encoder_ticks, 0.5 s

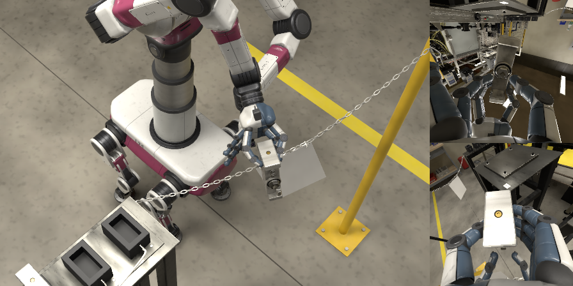R joints 136 -9 24 120 62 58 78, 567 -173 238, 75 -40 -52, -55 -82 -16, 34, tips 0 -28 144, 23 24 146, 0 24 145, -23 24 146. L joints 39 17 97 100 120 -44 6, 526 -134 168, 79 -59 13, 59 80 5, 29, tips 0 24 145, 23 -102 129, 0 -23 147, -23 -102 129. Torso joints 326. Camera 1008 -914 1552, -36 43 -83, 73 68 4
3601,1944,2321,3414,2756,2710,2937,34,0,-28,144,23,24,146,0,24,145,-23,24,146,2497,2242,3152,3185,3409,1546,2115,29,0,24,145,23,-102,129,0,-23,147,-23,-102,129,326

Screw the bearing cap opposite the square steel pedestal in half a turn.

3604,1944,2323,3417,2756,2712,2938,19,0,3,132,23,5,139,0,10,141,-23,4,139,2517,2216,3158,3140,3417,1564,2128,18,0,19,145,23,-102,130,0,-17,147,-23,-102,130,327
